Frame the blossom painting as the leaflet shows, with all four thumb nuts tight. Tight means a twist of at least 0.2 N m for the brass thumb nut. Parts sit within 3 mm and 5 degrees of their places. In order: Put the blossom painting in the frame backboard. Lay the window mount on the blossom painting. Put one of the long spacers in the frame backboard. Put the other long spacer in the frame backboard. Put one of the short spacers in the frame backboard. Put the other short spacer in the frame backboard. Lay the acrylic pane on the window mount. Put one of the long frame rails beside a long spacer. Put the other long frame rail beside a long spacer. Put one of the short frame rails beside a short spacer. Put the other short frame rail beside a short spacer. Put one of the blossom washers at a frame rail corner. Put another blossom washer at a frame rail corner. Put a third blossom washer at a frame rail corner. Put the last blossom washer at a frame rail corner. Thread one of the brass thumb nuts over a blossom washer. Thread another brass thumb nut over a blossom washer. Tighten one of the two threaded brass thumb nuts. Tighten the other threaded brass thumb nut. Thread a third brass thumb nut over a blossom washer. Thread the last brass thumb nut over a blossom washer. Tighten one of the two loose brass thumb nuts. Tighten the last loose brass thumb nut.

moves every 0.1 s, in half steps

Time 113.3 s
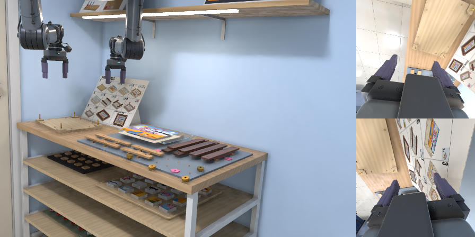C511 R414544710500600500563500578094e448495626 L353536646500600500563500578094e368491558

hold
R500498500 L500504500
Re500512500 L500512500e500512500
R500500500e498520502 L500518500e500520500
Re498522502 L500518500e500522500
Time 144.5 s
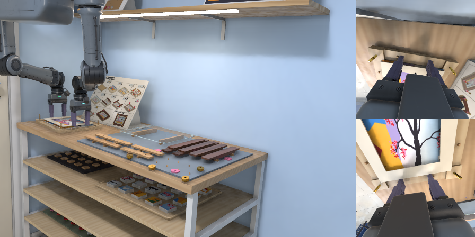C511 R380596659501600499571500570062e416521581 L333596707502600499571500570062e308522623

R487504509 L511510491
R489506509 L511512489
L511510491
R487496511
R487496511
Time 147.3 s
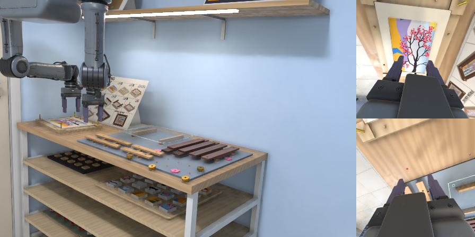C511 R403584632500600501577500564062e428522543 L360584685503600497578500563062e327522601

B471446472
B473450473
B477457476
B482465481
B487475487
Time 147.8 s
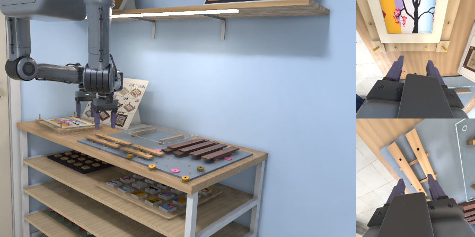C511 R426584599500600501583500555062e440522512 L389584656502600497584500554062e345522580

B493486493
hold
hold
hold
hold
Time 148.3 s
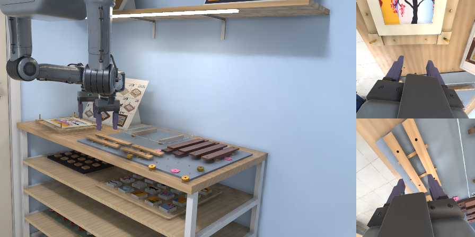C511 R428584596500600501584500554062e441522508 L391584654502600497585500553062e347522577

hold
hold
hold
R511506487500488500476
R524512472500474500500
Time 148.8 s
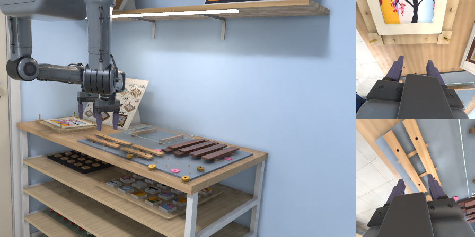C511 R429584595500600501582500557062e442522507 L391584653502600497585500553062e347522577

R533518460498466498500
R533520458498464498500
R528516468498470500500
R519510479500480500500
R507504490500490500500
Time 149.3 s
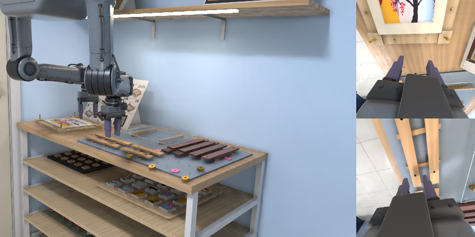C511 R437588585500600501563499578038e445522500 L391584653502600497585500553062e347522577

R502500496
R500500500
hold
hold
hold
R500514500
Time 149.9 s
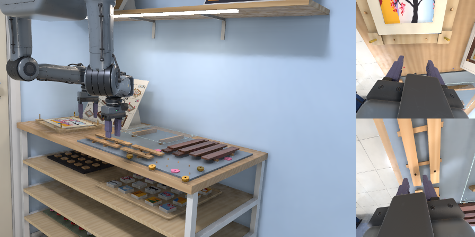C511 R437589585500600500562500579038e445522500 L391584653502600497585500553062e347522577

R500528500500502500500
R500532500
R500528500
R500522500
R500516500
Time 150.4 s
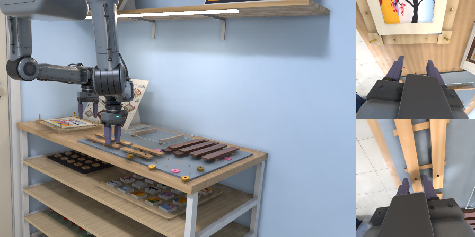C511 R437596585500600500563500578038e451522501 L391584653502600497585500553062e347522577

R500508500
hold
hold
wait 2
R498500502
hold
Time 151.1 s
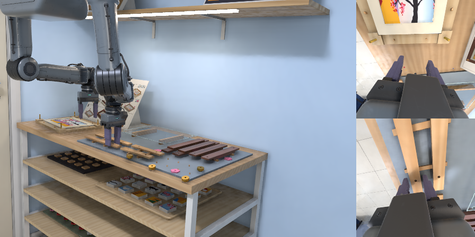C511 R437597585500600500563500578038e452522502 L391584653502600497585500553062e347522577

hold
hold
R500500500500500500462
hold
hold
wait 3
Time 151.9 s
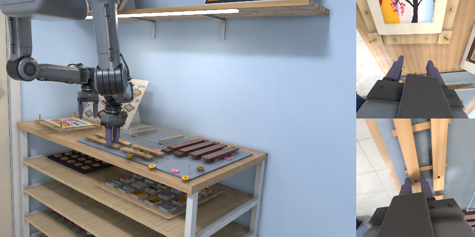C511 R437597585500600500563500578027e452522502 L391584653502600497585500553062e347522577

hold
hold
R500484500 L504500494500512500476
R500466498 L509500489500528500500
R502448496 L515500479500546500500
R509438493498504500500 L520500473502562500500
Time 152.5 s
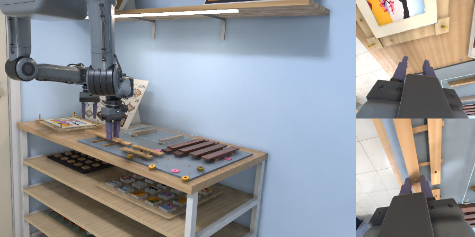C511 R437590585500600501563499578027e447522500 L393584651501600496594500535042e346522576

R525450482498520500500 L524500470502570500500
R540472469500538500500 L524500468500576500500
R553490459500548500500 L528500466500576498500
R555498458500548498500 L528500466500576498500
R544500465500540498500 L524500468500576500500
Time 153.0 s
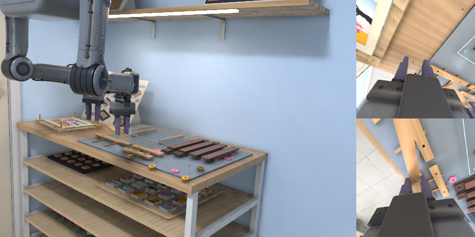C511 R449583575500600500587500549027e438521490 L401584641499600497591500458038e343522574

R536500474500530500500 L524500468502576500500
R525500482500522500500 L526500468502576500500
R515500487500514500500 L526500468500576498500
R508500495 L528500468498576498500
R502500500500502500500 L528500468500576498500
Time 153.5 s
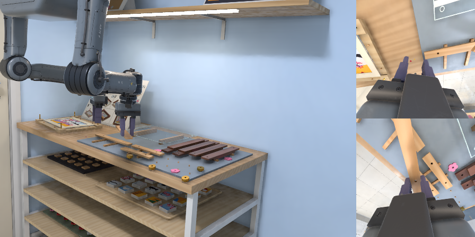C511 R454583571500600500593500536027e436521487 L409584632499600499539500408038e341522574

L526500470500576498500
L524500468500576500500
L526500466500574500500
L526500468498574498500
L524502472498572498500
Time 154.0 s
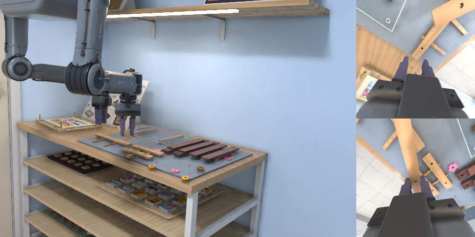C511 R454583572500600500593500536027e436521487 L416584623500600500468500405038e342522575

L520504477500566500500
L515510481500552500500
L513516483500534498500
L509518489500516498500
L502520496
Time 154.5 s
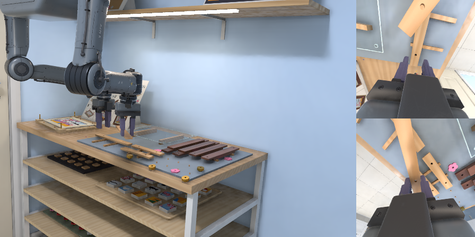C511 R454583572500600500593500536027e436521487 L419587618500600501437500422038e342522579

L502512500
L502504500
hold
hold
L500514500
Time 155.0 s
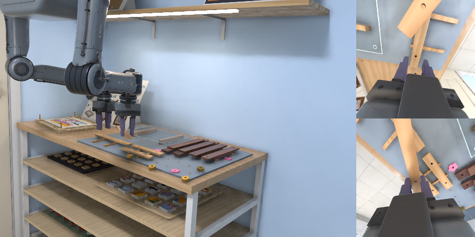C511 R454583572500600500593500536027e436521487 L419589618500600500437501422038e342522580

L500528500498500502500
L500530500
L500528500
L500524500
L500516500
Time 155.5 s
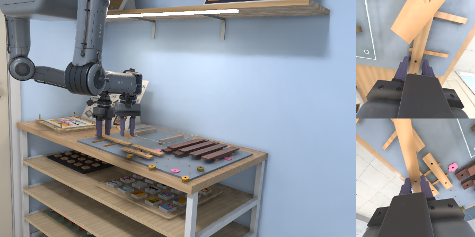C511 R454583572500600500593500536027e436521487 L419597618499600499437499422038e342522585

L500508500
hold
hold
hold
L500500500500500500462
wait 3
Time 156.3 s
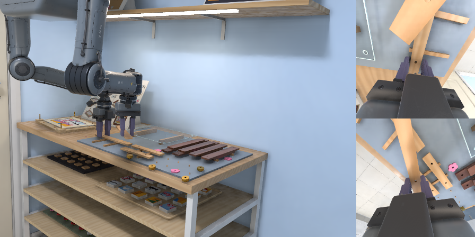C511 R454583572500600500593500536027e436521487 L419597618499600499437499422028e341522586

hold
hold
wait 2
R516498503
R532498506
R551500509
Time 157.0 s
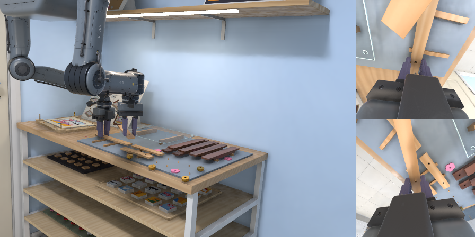C511 R457583572500600500593500536027e435521488 L419597618499600499437499422027e341522586

R563500512 L500496500
R561500510 L500480500
R551498509 L500462498
R538500507 L497444492500498500500
R524500504 L489436485500490500500
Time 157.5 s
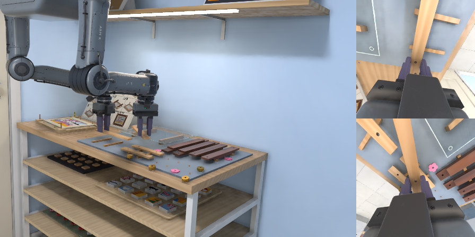C511 R472583575500600500593500536027e436522496 L419589618500600500438500422027e342522580

R512500501 L474454470500470500500
L463480457500450502500
L455494457500440502500
L454498465500438500500
L461500489500438500500
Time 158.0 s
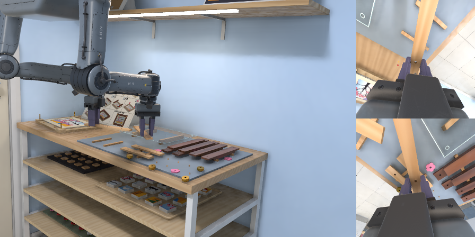C511 R473583575500600500593500536027e437522497 L410583609500600500472499404027e331520568

L471500516500438500500
L481500541500440500500
L484500557500440500500
L483500569502438500500
L485500573502438500500
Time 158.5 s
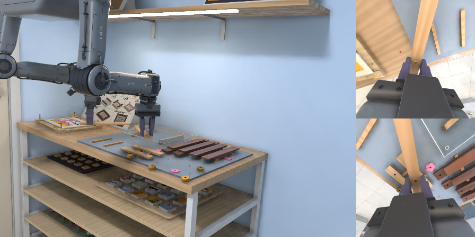C511 R474583575500600500593500536027e437522497 L403583620500600499537499407027e332520566

L483500575500440500500
L483500573500440500500
L483500573502440502500
L483500575502440502500
L483498577500438500500
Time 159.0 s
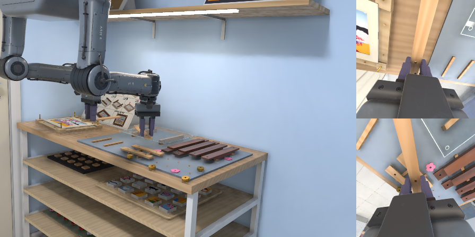C511 R474583575500600500593500536027e437522497 L399583638500600499579500438027e340522572

L485498575500438500500
L485500573502440500500
L483500575502440502500
L483500575502440502500
L483498575502440500500
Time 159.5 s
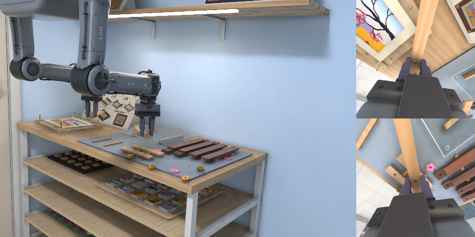C511 R473583575500600500593500536027e437522497 L394583661499600499600501499027e348522584

L483498573502440500500
L485500573500438500500
L485500575500438500500
L483500573502440500500
L486506559502448502500
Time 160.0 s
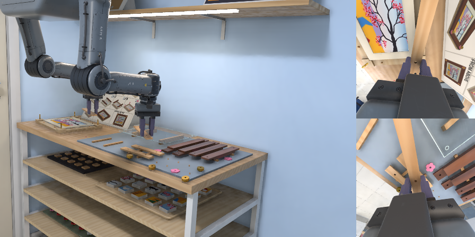C511 R474583575500600500593500536027e437522497 L389583682500600499584500555027e356519599

L491514542500458502500
L494532528500476500500
L495546516
L498542506502500500500
L502528500
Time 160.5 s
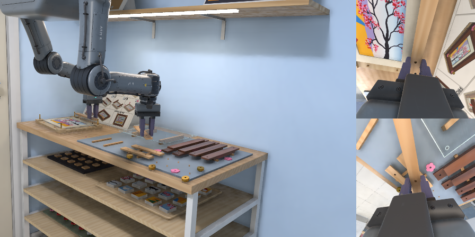C511 R474583575500600500593500536027e437522497 L388591689500600499571501570027e361516606

L502514500
hold
hold
hold
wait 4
L500508500
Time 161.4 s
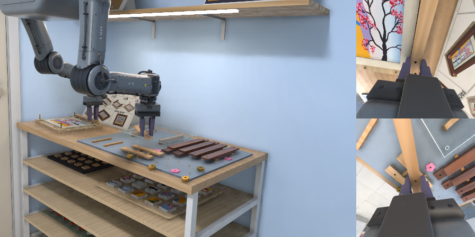C511 R473583575500600500593500536027e437522497 L388594689500600500571500570027e362516606

L500514500
L500514502
L500512502
hold
L500502500
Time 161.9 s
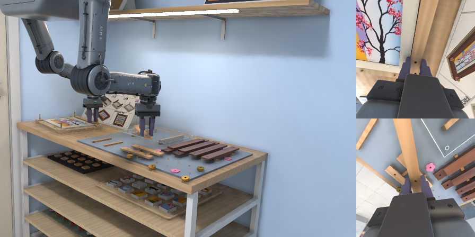C511 R474583575500600500593500536027e437522497 L388597689500600500571500570027e362515607

hold
hold
L500500500500500500511
hold
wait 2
L500496500
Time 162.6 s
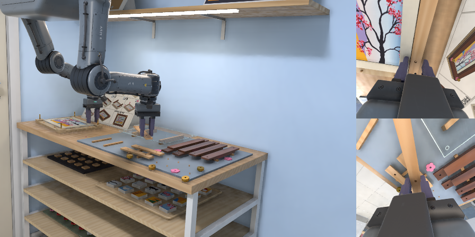C511 R473583575500600500593500536027e437522497 L388597689500600500571500570038e362515607

L500482500
L500466498
L499448490
L500440472500500500500
L504458440
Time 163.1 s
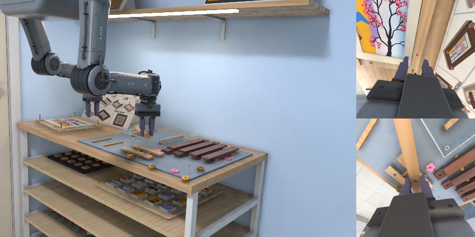C511 R474583575500600500593500536027e437522497 L388586686500600500571500570038e359518602

L506484410
L507500396
L507502394
L507500396
L507502396
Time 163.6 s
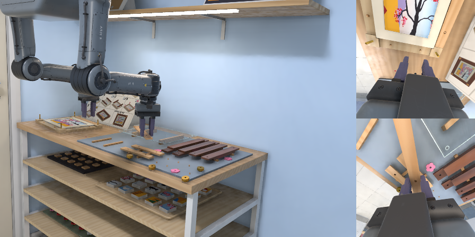C511 R474583575500600500593500536027e437522497 L390584659500600500571500570038e347522582

L507502398
L507500398
L507500402
L506502410
L505502424
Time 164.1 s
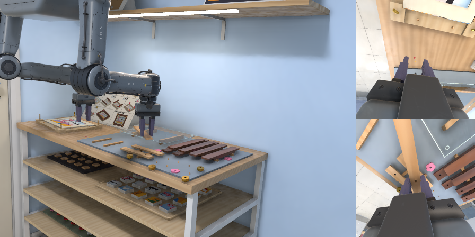C511 R473583575500600500593500536027e437522497 L391584632500600500571500570038e333520567

L504500438
L503500458
L502500474
L501500488
hold
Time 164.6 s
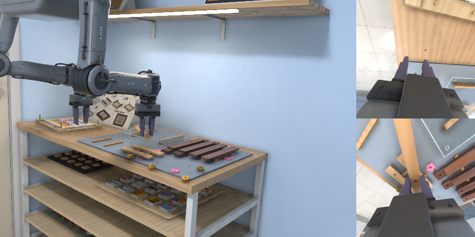C511 R473583575500600500593500536027e437522497 L392584621500600500571500570038e327519564

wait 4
L500500502
hold
hold
hold
B501502503
B502507512
